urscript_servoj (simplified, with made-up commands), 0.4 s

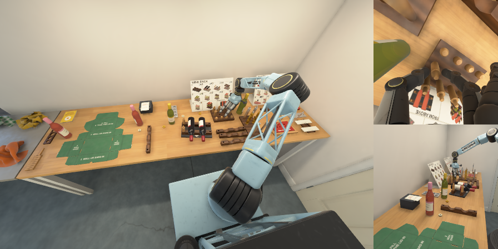R joints 54 67 40 72 -42 59 -123, 749 -427 80, -3 5 -100, -41 91 6, 28, tips 0 -27 175, 30 123 158, 0 25 178, -30 124 157. Torso joints 576. Base. Camera 14 185 921, 61 -14 -78, -23 -97 0
servoj([0.9365, 1.1652, 0.6996, 1.2535, -0.7260, 1.0351, -2.1440])
rq_move(207)
set_thumb([0.000, -0.027, 0.175])
set_index([0.030, 0.123, 0.158])
set_middle([0.000, 0.025, 0.178])
set_ring([-0.030, 0.124, 0.157])
set_torso([0.576])
set_base([0.000, 0.000, 0.0000])

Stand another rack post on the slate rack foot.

servoj([0.9341, 1.1719, 0.6944, 1.2553, -0.7293, 1.0236, -2.1411])
rq_move(203)
set_thumb([0.000, -0.029, 0.176])
set_index([0.030, 0.125, 0.156])
set_middle([0.000, 0.026, 0.178])
set_ring([-0.030, 0.126, 0.156])
set_base([0.000, 0.000, 0.0001])
